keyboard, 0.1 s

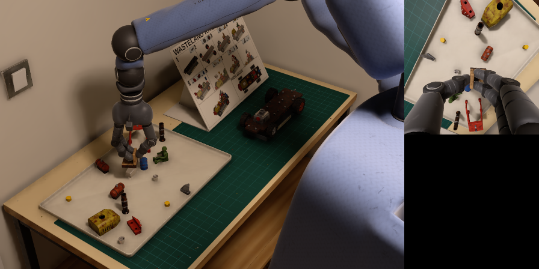R -202 1026 1310, -3 100 -1, -100 -3 7, 3, tips 0 -13 176, 15 13 177, -15 12 178. Base. Camera 1151, -1 59 80, 100 1 0

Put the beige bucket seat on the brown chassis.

> d19 r3 w15 q2 x3
